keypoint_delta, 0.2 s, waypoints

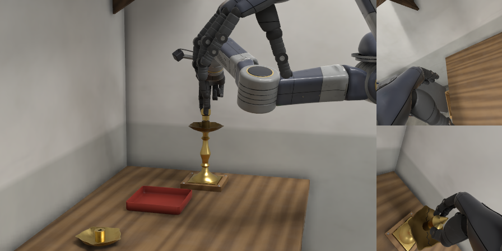R 54 295 1670, 0 100 -1, -5 1 100, 22, tips 16 29 124, 24 66 126, 6 66 125, -10 40 64, -21 39 58. L 77 83 784, 0 100 0, 100 0 7, 96, tips 15 12 123, 21 -106 124, 4 -106 125, -13 -107 122, -28 -104 102. Base. Camera 528, 0 20 98, 100 -1 0

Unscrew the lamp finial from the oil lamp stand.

R500499500509501518490500483t500521493i498486496m500491496r500500498l501500498 L500500500500500500500500500 B500500500
